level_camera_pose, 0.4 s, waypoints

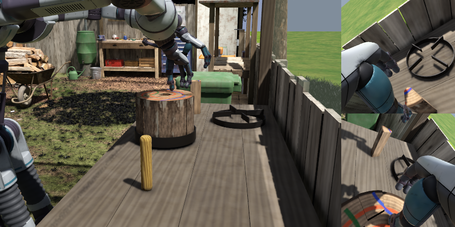R 29 273 1506, 0 100 -1, 66 1 75, 59, tips 18 19 153, 30 97 154, 5 100 154. L 129 228 1849, 0 100 0, -99 0 12, 86, tips 21 -5 153, 30 -111 155, 6 -111 154. Base. Camera 1344, 0 26 97, 100 1 0
R507568627500600499566501575059t500500500i500500500m500500500 L532557712500600500401500512086t500500500i500500500m500500500 B500500500

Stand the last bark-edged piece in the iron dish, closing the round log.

R505560615500600499560501580071t503493500i500506500m500504500 L532570712500600500401500512070t500493500i500509500m500509500
